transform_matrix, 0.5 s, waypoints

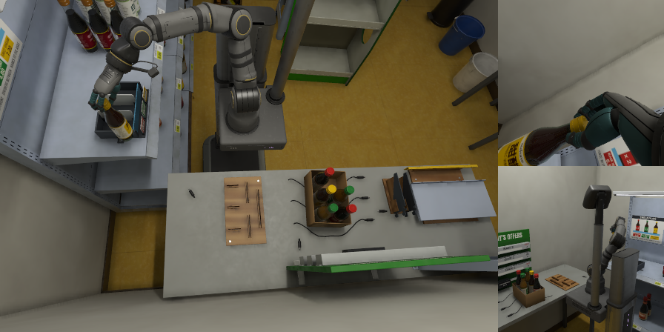R 201 -422 415, 17 -37 -91, 79 -51 35, 24, tips 13 21 105, 18 57 106, 4 58 107. Base. Camera 650 -109 1098, -34 11 -93, 7 99 9
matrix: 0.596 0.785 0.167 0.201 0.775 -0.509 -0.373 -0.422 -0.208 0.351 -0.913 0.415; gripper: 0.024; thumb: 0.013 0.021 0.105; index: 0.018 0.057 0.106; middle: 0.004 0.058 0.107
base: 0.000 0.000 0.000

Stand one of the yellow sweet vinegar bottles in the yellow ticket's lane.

matrix: 0.808 0.588 0.034 -0.003 0.548 -0.729 -0.410 -0.508 -0.216 0.350 -0.912 0.400; gripper: 0.009; thumb: 0.014 0.039 0.100; index: 0.018 0.049 0.104; middle: 0.004 0.050 0.104
